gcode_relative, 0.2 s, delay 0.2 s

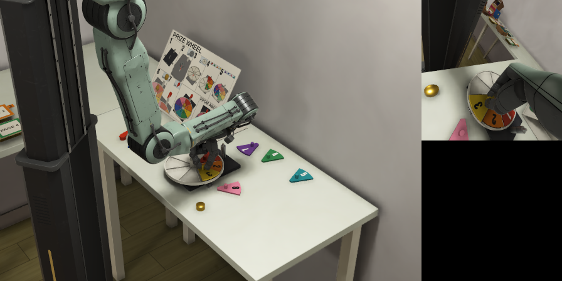R 176 343 67, 0 0 -100, -100 4 0, 0, tips 19 42 149, 22 68 150, 8 54 75, -13 51 67. Base. Camera 735 -1331 1367, -25 79 -56, 95 30 0

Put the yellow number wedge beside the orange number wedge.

G91 G1 X-0.6 Y1.0 Z-2.8
